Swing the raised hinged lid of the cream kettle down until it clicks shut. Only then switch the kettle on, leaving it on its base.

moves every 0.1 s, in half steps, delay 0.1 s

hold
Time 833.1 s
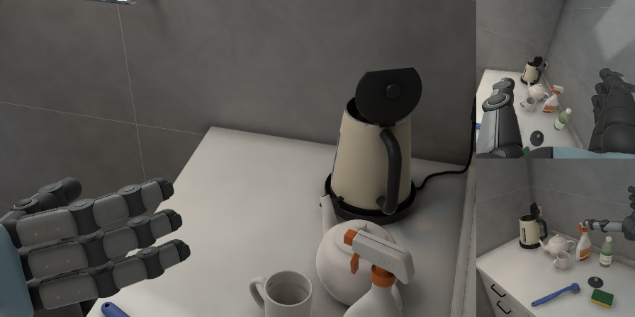C536 R467606377573507568566468432152t500408676i530590678m500590678r470590678e376500370

Rt500509504i500495502m500495502r500495502
Rt500540512i500476509m500476509r500476509
Rt500581510i500449513m500449513r500449513
Rt500613491i500434509m500434509r500434509
R500500500t500607475i500441503m500441503r500441503
hold
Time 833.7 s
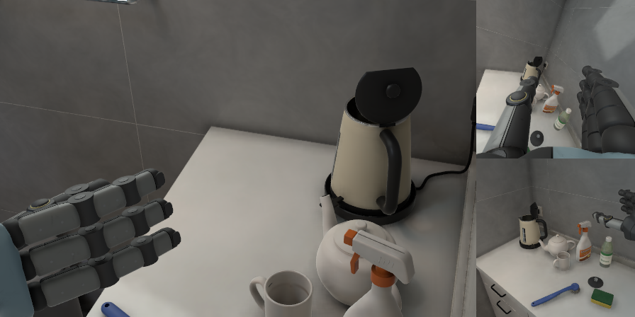C536 R467605377573507568566468432026t500489687i530538691m500538691r470538691e376500371

Rt500538479i500490499m500490499r500490499
Rt500518489i500497499m500485498r500497499
Rt500512491i500495490m500472488r500495490
Rt500493497i500491470m500470468r500491470
Rt500484499i500498450m500478448r500498450
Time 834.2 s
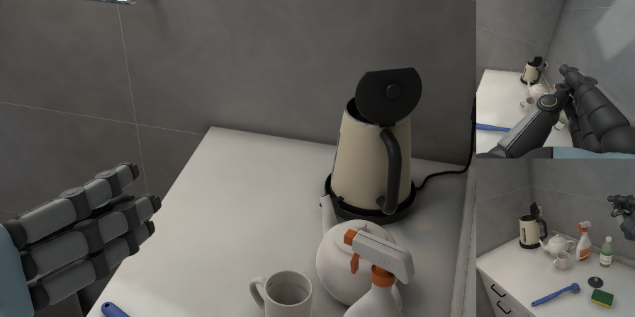C536 R467606377573507567566468432000t500520676i530513688m500535691r470513688e376500370

Rt500479500i500506456m500482450r500506456
Ri500511472m500480457r500511472
Rt500489501i500505489m500490476r500505489
Rt500493501i500504496m500500493r500504496
Ri500502498m500500497r500502498
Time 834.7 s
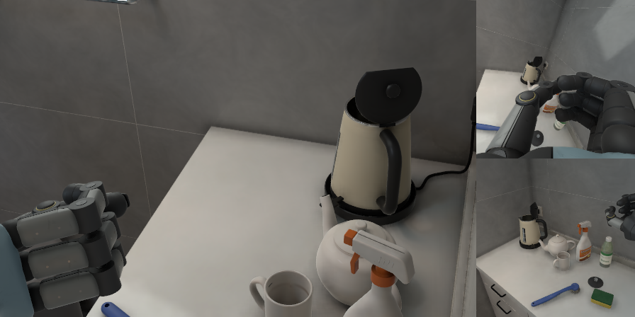C536 R467606377573507567566468432000t500501674i530512634m500516636r470512634e376500370

R504500507500498504500t500497501
R510504515503496512500t500499501
R521508529506494527500t500500501m500499499
R532514546510492541500t500501501
R542518558510492553500m500499499
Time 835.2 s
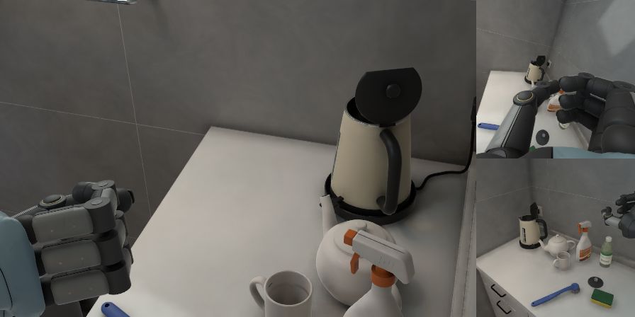C536 R470607381570514570572480433000t500498675i530514632m500516633r470514632e382497376

R547520565509494558500
R549520569507498559500t500501500m500499499
R547520570505502559500
R548520571503506560500m500499500
R552522574500510559500
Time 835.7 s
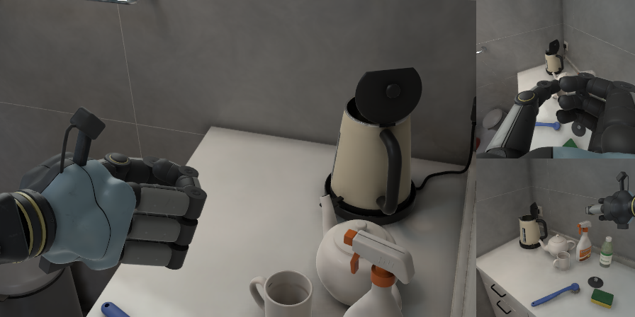C536 R482613399553541574572525435000t500500676i530514632m500515632r470514632e399489394

R553524575497514559500
R552522578495518555500
R552522578493524552500
R551524579491528549500
R551524579489530545500
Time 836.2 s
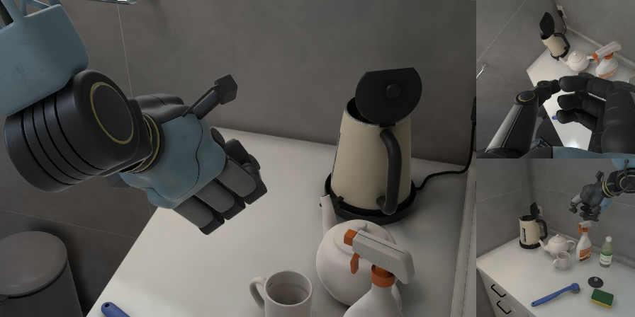C536 R496620419537566566539554425000t500500676i530514632m500514632r470514632e414484417

R550524577487532539500
R550526577487534535500
R550526577486536530500
R550524577486538526500
R551526579487540520500e525500591
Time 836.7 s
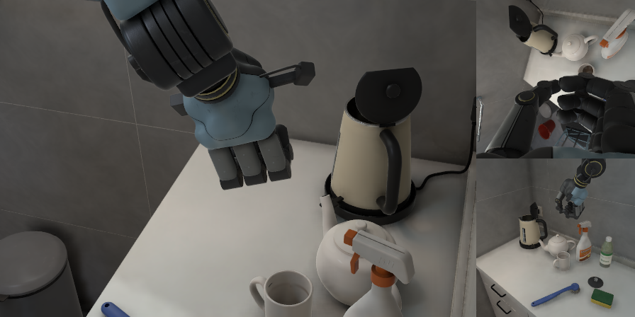C536 R509628439529583548496552414000t500500676i530514632m500514632r470514632e424482443

R550528582487542518500e519502574
R550530582487546513500e517506567
R551530584488546508500e518508565
R552530588491546504500e520514568
R554532589493548500500e522520579
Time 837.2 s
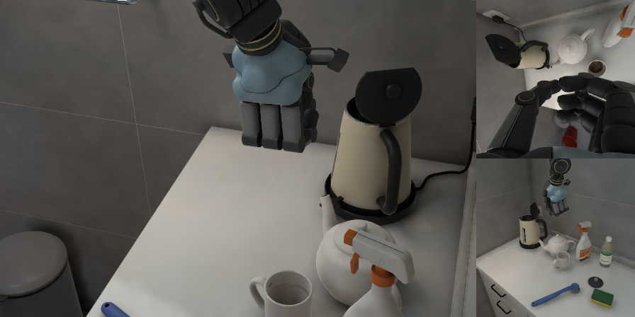C536 R523636460533590527456540420000t500500676i530514632m500514632r470514632e429485462

R554532589494550494500e522526586
R550532585496546491500e521528584
R543528575498540489500e517530579
R535524558501532490500e514528562
R526518545501526490500e510522546
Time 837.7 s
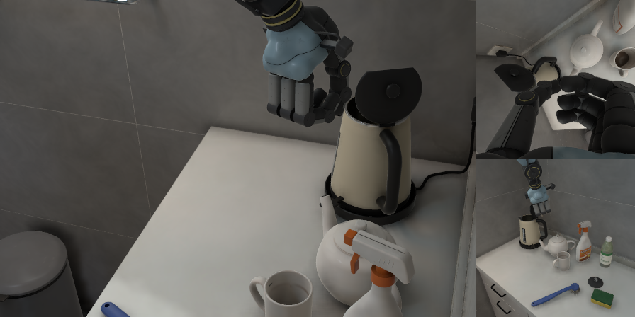C536 R536643480543589510431540440000t500500676i530514632m500514632r470514632e434491480

R518512529500518493500e507516526
R510508520500510496500
hold
R501500502
hold
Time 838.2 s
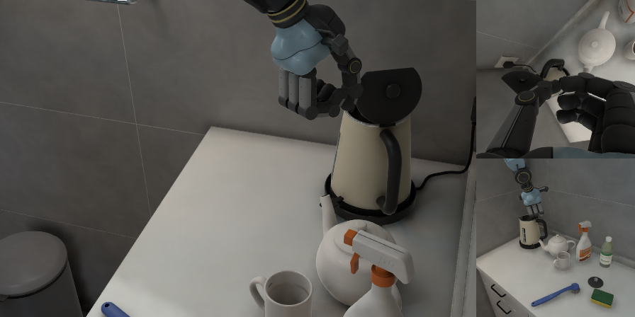C536 R541646487549587504425544451000t500500676i530514632m500514632r470514632e435495488

hold
R509502506
R519504514502498499500
R532506527501496497500
R540510533501496497500
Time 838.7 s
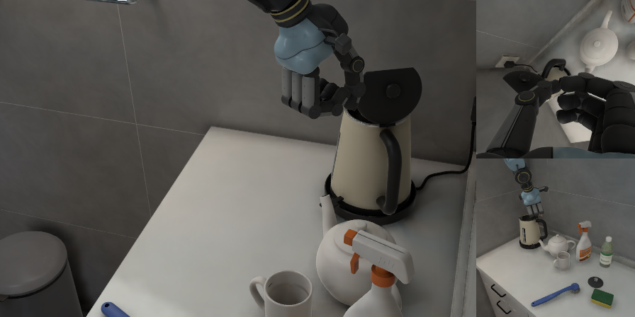C536 R544647489549587505426545450000t500500676i530514632m500514632r470514632e437497490

R537510543501496497500
R527512547501494497500
R518506543501494497500
R511504543501494497500
R504504550501494497500
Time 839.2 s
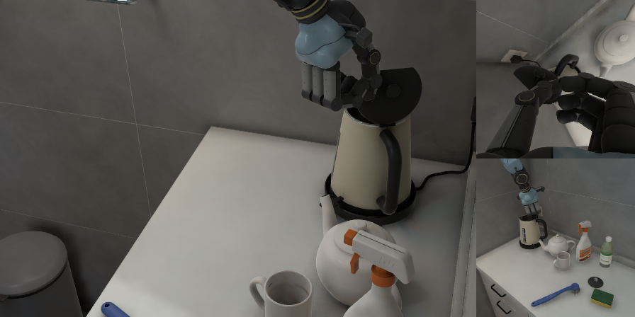C536 R551649500551586508429547447000t500500676i530514632m500514632r470514632e439504498

R496510557501492497500
R493520559500492500500
R492532558500492500500
R494540554500494500500
R494542542502496499500
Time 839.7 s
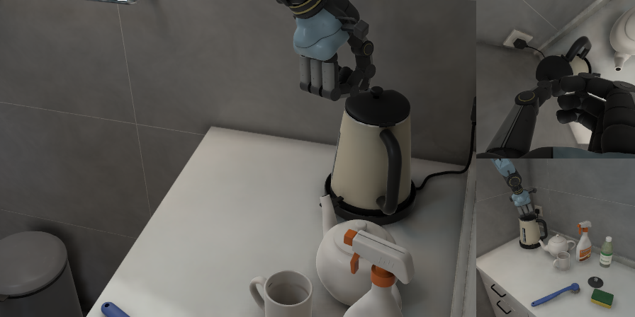C536 R550655516551585511433547442000t500500676i530514632m500514632r470514632e440509503

R497536528502496499500
R499534513
R500528504
R499526503
R499526503
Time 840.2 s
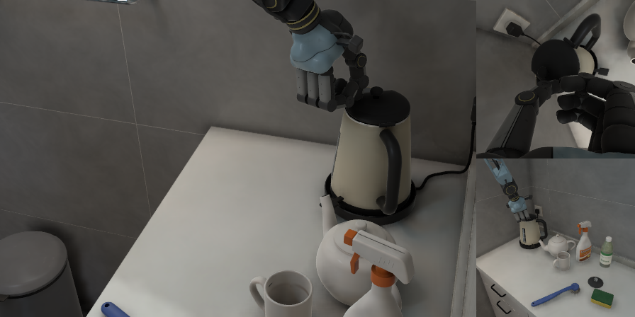C536 R550663521551585512435548441000t500500675i530514632m500514632r470514632e444514500

R501528502
R501528502
hold
Rt500501502
hold
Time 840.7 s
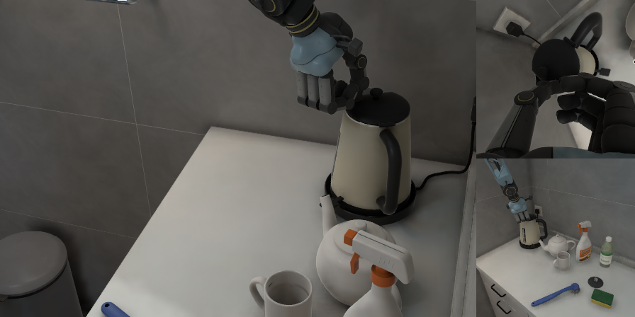C536 R550663521552585513435549441000t500500674i530514632m500514632r470514632e444515498

R498524501
R499516503501504502500
R501506502504510502500t500500502
R494488494505518504500t500500502
R485472481507524503500t500499502
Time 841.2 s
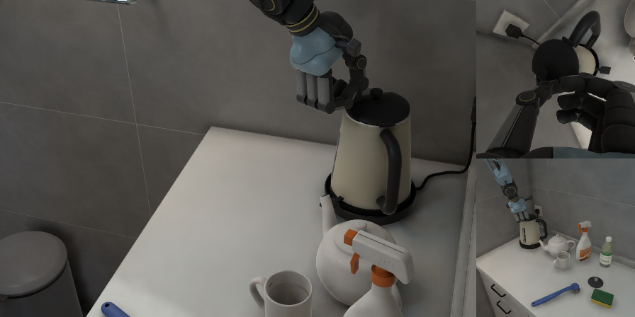C536 R550663521551585512430549447000t500501677i530514632m500514632r470514632e443513502

R474472467508530502500
R466486451509532503500t500500499
R464506452510532505500
R466520458510532505500
R467532459509534503500
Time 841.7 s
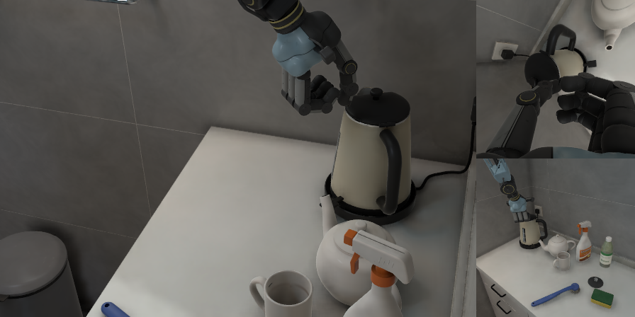C536 R542661510551586505418550474000t500500676i530514632m500514632r470514632e441506495

R471540462509532503500
R474550467509532503500
R481556474511532502500
R484564482511532502500
R491566487510532501500
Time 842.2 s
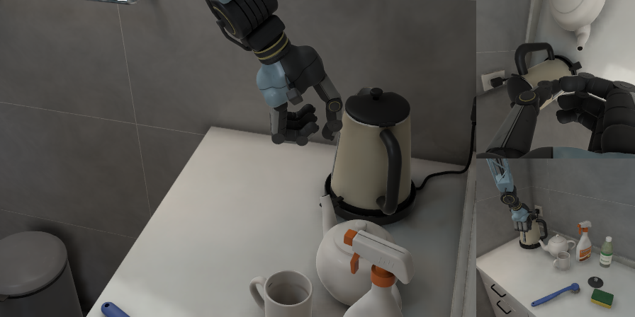C536 R535674502549587497413549505000t500500676i530514632m500514632r470514632e448514481

R496570493510532501500
R500570500510530501500e523562499
R501562502506518501500e519556504
R502550503502506499500e515546497
R501534502
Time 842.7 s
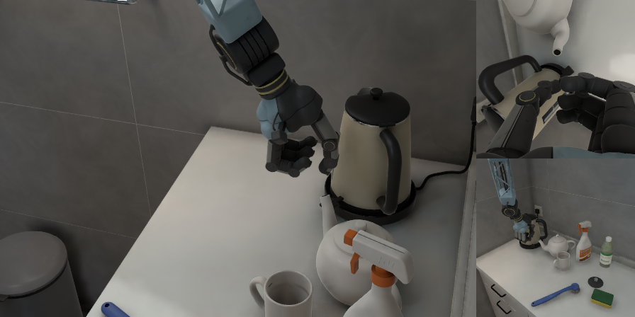C536 R535691502548588493416548526000t500500676i530514632m500514632r470514632e453530479

R500520500
R500510500
hold
hold
hold
hold
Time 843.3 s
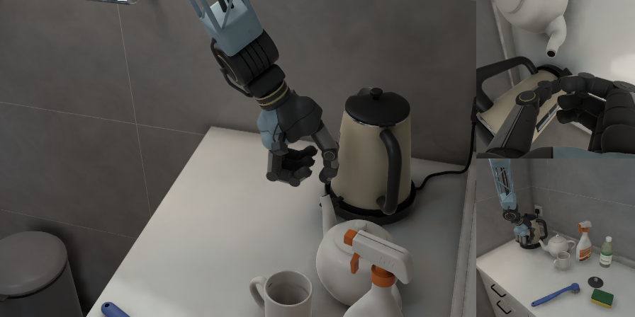C536 R535694501548587493416548526000t500500676i530514632m500514632r470514632e454532479

R501508502
R504520502
R504536502
R504544502
R504544502
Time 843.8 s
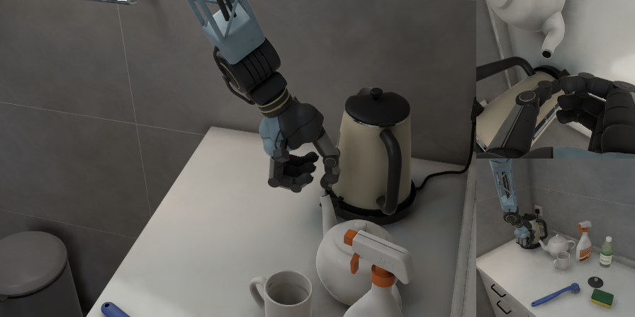C536 R536701502548587493416548525000t500500676i530514632m500514632r470514632e456539479

R504538502
R500532500
R500528500
R500522500
R500518500
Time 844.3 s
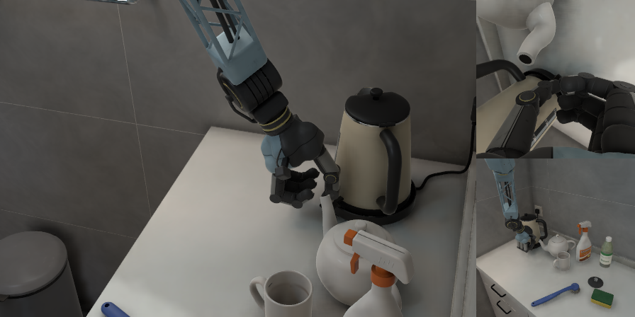C536 R537709502548587493416548525000t500500676i530514632m500514632r470514632e457547478

R500510500
hold
R500504500498500501500
Rt500499500
hold
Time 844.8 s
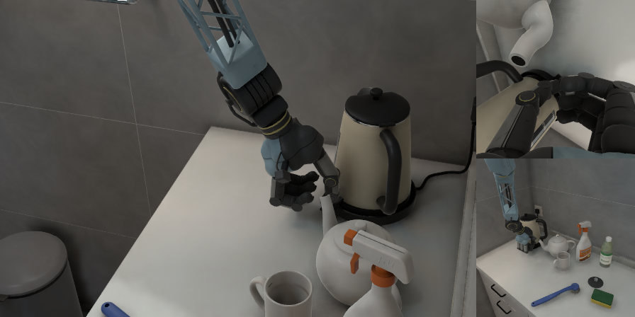C536 R537710502548587492416548525000t500500676i530514632m500514632r470514632e457548479

R500500500500500500500
R500490500
R499476498
R493452497e491452501
R482432495e486430497
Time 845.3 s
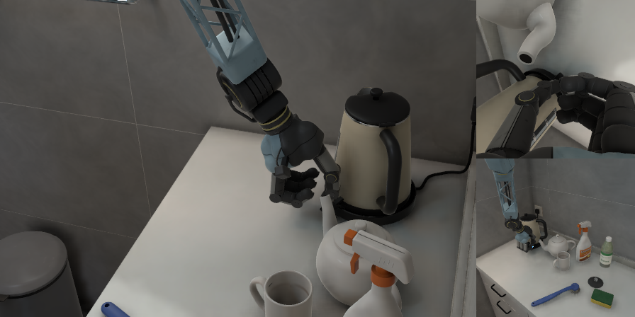C536 R536705502548587493416548525000t500500676i530514632m500514632r470514632e456543479

R464416492e481412486
R448412486e477406475
R437416483e472406471
R434426483e470416472
R441440486e473430477
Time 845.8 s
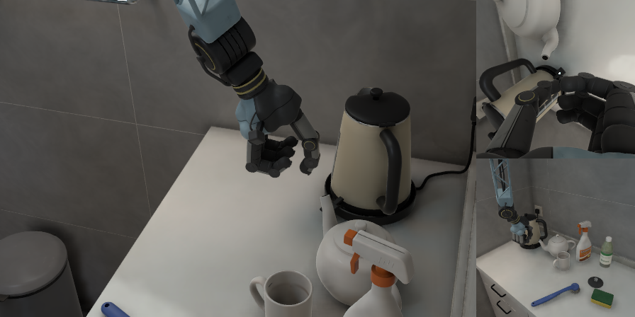C536 R523683499548587493416549525000t500500676i530514632m500514632r470514632e450519472

R452452488e478446484
R469468492
R481482496
R492494498
hold
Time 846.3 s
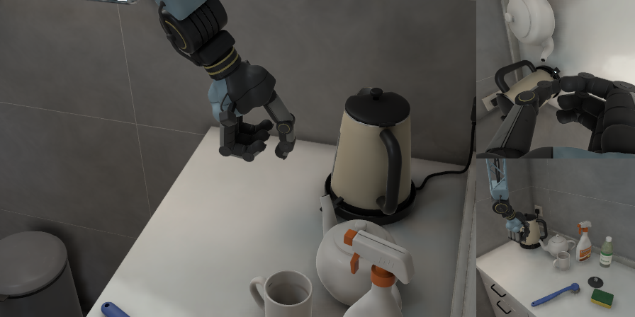C536 R515676497548587493416548525000t500500676i530514632m500514632r470514632e446510468

R500500500
hold
Ri500500501r500500501
Rt500487505i500504513m500504513r500504513
Rt500461510i500525537m500524537r500525537
Rt500432507i500556545m500556545r500556545
Rt500427499i500568532m500568532r500568532
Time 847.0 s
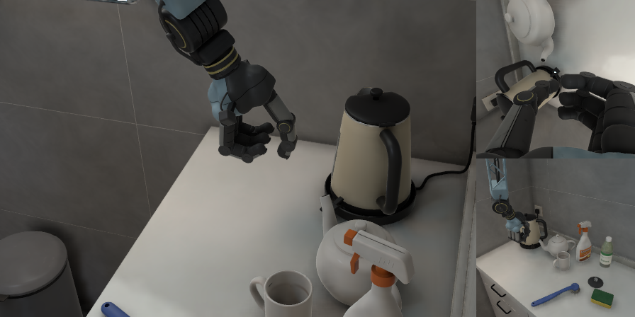C536 R515676497548587492416548525021t500481683i530526658m500525657r470526657e446510469

Rt500446495i500550512m500550512r500550512
Rt500468493i500523500m500523500r500523500
Rt500479493i500509498m500509498r500509498
Ri500505499m500506499r500506499
Ri500505499m500505499r500505499
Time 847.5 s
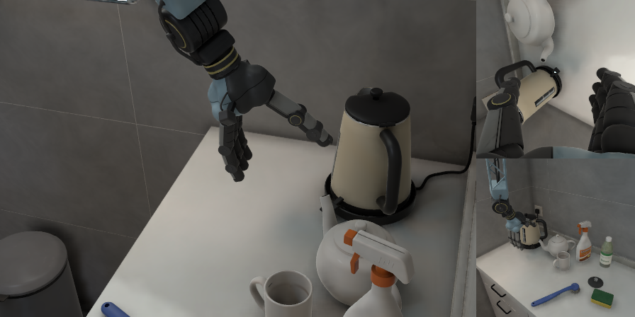C536 R515676497548587492416548525151t500413679i530587679m500587679r470587679e446510469

Rt500496498
hold
hold
hold
hold
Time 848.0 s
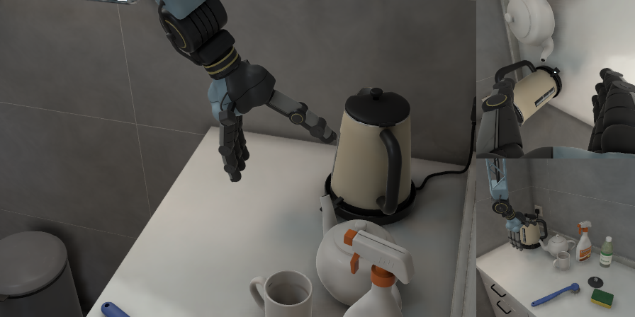C536 R515676497548587492416548525152t500408676i530591678m500591678r470591678e446510469

hold
hold
hold
hold
hold
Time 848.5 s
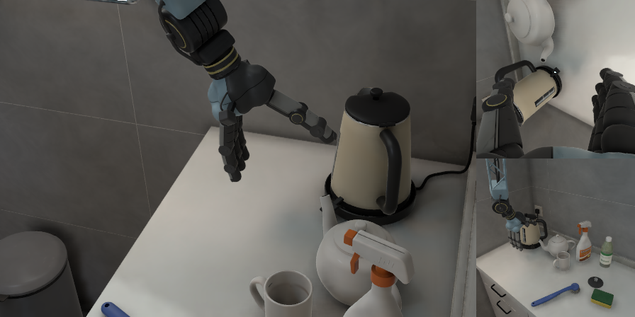C536 R515676497548587492416548525152t500408676i530591678m500591678r470591678e446510469

done
